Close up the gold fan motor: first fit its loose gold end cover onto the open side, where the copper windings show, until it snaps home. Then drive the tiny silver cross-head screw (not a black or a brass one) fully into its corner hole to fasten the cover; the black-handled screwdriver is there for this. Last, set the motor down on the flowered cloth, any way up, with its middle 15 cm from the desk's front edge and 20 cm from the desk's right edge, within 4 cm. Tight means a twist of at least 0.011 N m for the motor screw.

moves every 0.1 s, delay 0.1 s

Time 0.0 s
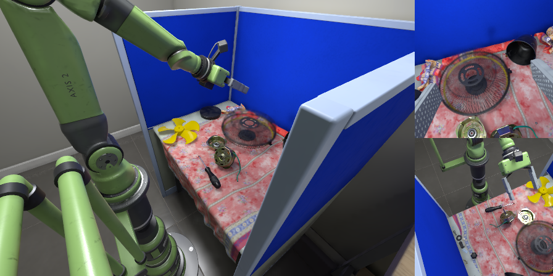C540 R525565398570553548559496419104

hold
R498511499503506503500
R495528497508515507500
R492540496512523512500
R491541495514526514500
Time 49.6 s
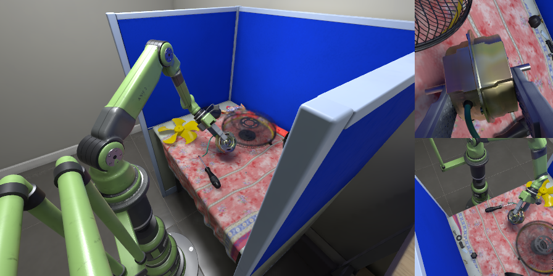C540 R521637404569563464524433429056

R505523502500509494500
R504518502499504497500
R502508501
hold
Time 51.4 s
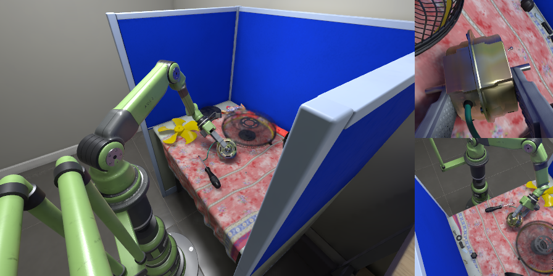C540 R523647404567557453506432427055

R499501500
hold
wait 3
R499502500
hold
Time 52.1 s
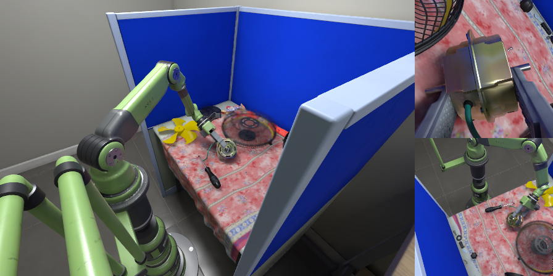C540 R523647404568556453506432427055

hold
hold
R500502500500500501518
hold
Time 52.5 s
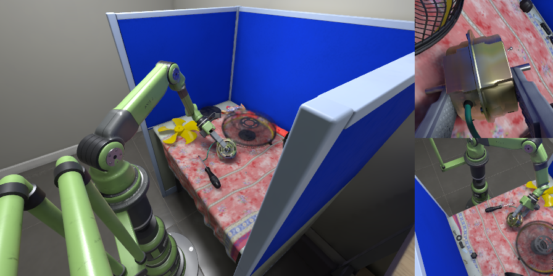C540 R523647404568556452505432427055

hold
hold
hold
hold
R497498502
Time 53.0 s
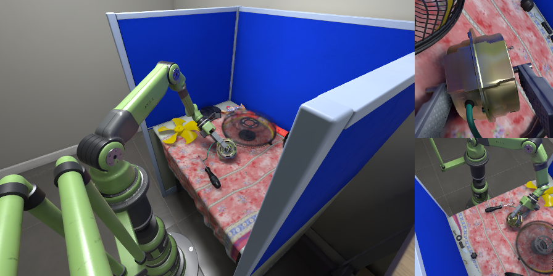C540 R523648404568556452506432427074

R491493506
R485487510
R482485512
R482485513
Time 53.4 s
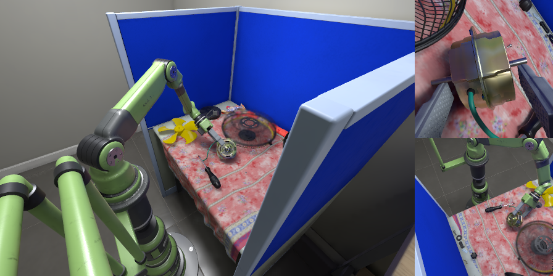C540 R519645407568556453506432427074

R482485513
R485487511
R491493506
hold
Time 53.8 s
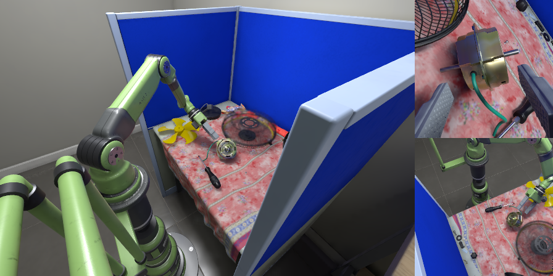C540 R512639411568556453506432427074

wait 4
R501499500
hold
hold
hold
